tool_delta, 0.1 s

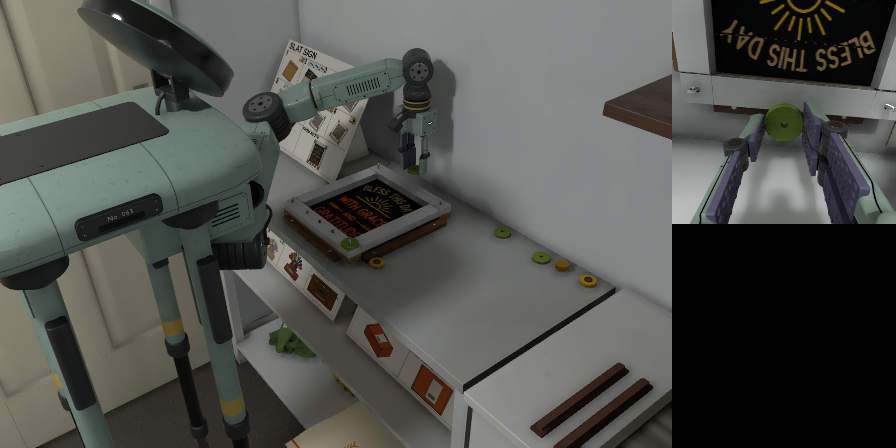R 161 753 1402, 0 100 -1, -65 1 76, 37. Base. Camera 848, -3 55 84, 100 5 0

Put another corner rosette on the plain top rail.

R501554501499500500494
